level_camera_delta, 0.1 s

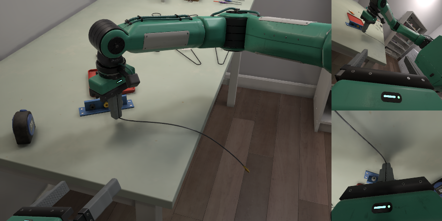R -129 520 751, 0 100 5, -66 3 -75, 1. L -130 424 398, 46 8 88, 81 -44 -38, 110. Camera 553, 0 56 83, 100 0 0

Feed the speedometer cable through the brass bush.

R496501499500493501499 L500500500500500500500
